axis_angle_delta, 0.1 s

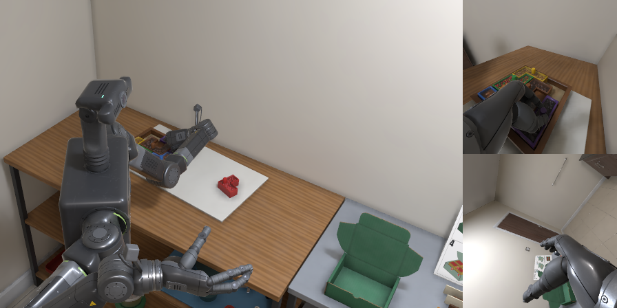R 268 -432 636, 78 60 16, 62 -76 -20, 96, tips 15 -12 123, 21 106 124, 4 106 125, -13 107 122, -28 104 102. L 236 720 68, -10 65 -75, 99 14 -2, 5, tips 15 -31 125, 16 -57 126, 7 -45 63, -10 -43 56, -22 -42 51. Base. Camera 106 -1195 1474, 16 78 -61, 99 -14 7

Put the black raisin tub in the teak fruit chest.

right position: 0.0 0.0 0.0; rotation: 0.81 0.57 0.14 0.1
left position: 0.0 0.0 0.1; rotation: -0.77 -0.63 -0.08 0.1; gripper: 0.6; thumb: 0.0 0.1 0.0; index: 0.0 -0.1 0.0; middle: 0.0 0.0 0.0; ring: 0.0 0.0 0.0; little: 0.1 0.1 0.1
base: 0.0 0.0 0.0
